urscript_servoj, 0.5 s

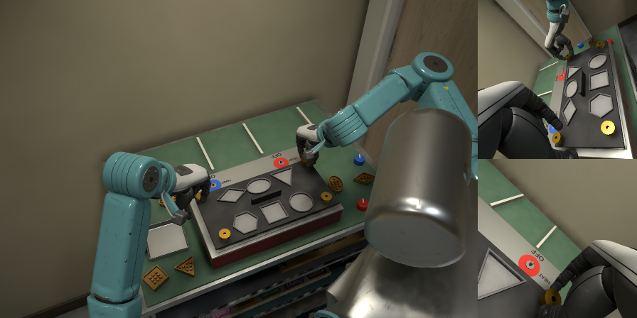R joints 116 43 -90 134 67 -102 107, 470 -167 942, 0 1 -100, 94 -34 0, 11, tips 15 28 124, 15 63 125, 7 45 63. L joints 89 43 -37 105 101 -97 -13, 484 175 1045, 1 -1 -100, -26 97 -1, 19, tips 15 -23 124, 15 -71 126, 6 -43 74. Torso joints 187. Base. Camera 67 408 1683, 52 -44 -73, -67 -74 -3
servoj([2.0228, 0.7503, -1.5759, 2.3307, 1.1621, -1.7716, 1.8634]) # right
rq_move(226) # right
set_thumb([0.015, 0.028, 0.124]) # right
set_index([0.015, 0.063, 0.125]) # right
set_middle([0.007, 0.045, 0.063]) # right
servoj([1.5615, 0.7525, -0.6527, 1.8368, 1.7556, -1.7001, -0.2301]) # left
rq_move(204) # left
set_thumb([0.015, -0.023, 0.124]) # left
set_index([0.015, -0.071, 0.126]) # left
set_middle([0.006, -0.043, 0.074]) # left
set_torso([0.187])
set_base([0.000, 0.000, 0.0000])

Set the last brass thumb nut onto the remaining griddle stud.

servoj([2.0162, 0.7504, -1.5808, 2.3341, 1.1531, -1.7696, 1.8680]) # right
set_thumb([0.015, 0.027, 0.124]) # right
set_index([0.015, 0.064, 0.125]) # right
set_middle([0.007, 0.045, 0.062]) # right
set_middle([0.006, -0.044, 0.074]) # left
set_base([0.000, 0.000, -0.0005])
